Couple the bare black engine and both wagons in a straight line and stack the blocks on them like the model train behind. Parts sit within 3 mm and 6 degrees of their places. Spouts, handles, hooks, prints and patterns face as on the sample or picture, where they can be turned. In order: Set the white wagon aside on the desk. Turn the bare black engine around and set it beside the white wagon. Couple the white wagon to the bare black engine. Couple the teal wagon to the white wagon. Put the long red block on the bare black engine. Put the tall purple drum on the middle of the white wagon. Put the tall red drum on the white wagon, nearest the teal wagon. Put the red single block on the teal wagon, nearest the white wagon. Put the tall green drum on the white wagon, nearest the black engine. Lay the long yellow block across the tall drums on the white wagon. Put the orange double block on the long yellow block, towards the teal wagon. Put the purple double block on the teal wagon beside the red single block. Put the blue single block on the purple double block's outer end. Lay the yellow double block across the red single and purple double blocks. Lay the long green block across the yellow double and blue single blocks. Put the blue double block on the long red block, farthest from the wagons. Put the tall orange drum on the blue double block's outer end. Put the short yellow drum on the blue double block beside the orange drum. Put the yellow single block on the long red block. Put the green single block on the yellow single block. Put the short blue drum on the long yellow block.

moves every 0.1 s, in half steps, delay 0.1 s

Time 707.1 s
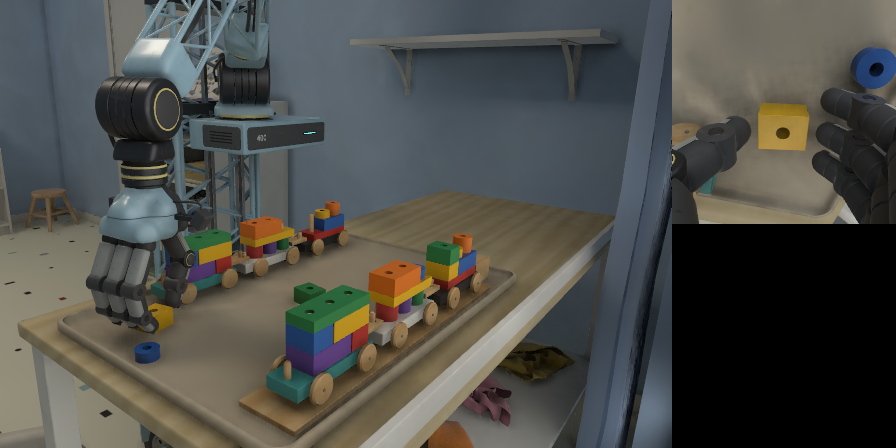C515 R438576428499600499458499409054t500460676i530538678m500538678r470538678e461432513

hold
hold
hold
Rt500509500m500489500
hold
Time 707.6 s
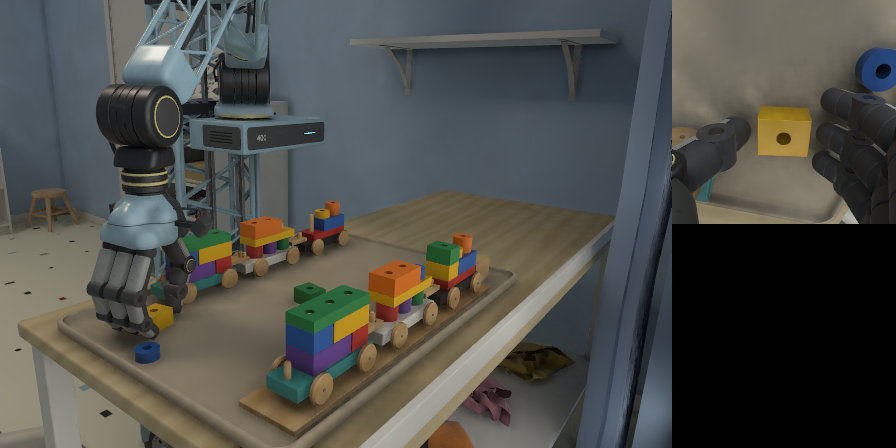C515 R438577428499600499458499409051t500461676i530538678m500536678r470538678e461433513

Rm500489500
hold
Rt500505500m500492500
Rt500508499m500488499
Rt500510498m500486498
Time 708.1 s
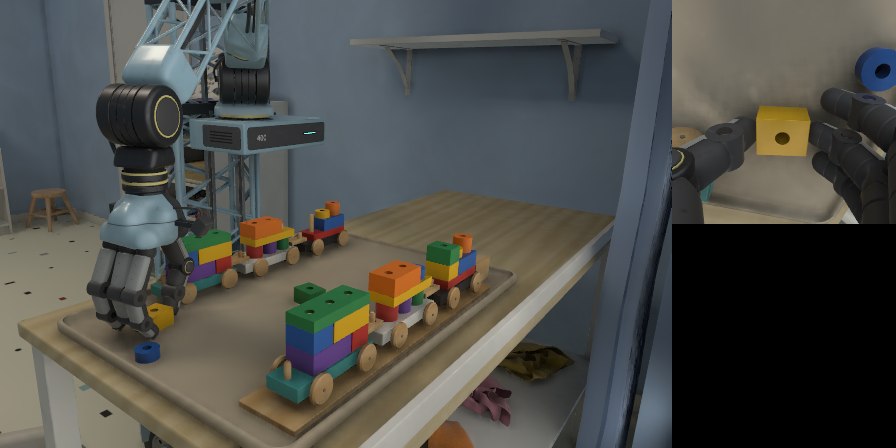C515 R438577428499600499458499409037t500467677i530538678m500528680r470538678e461433513

Rt500511497m500484496
Rt500513496m500483495
Rt500514495
hold
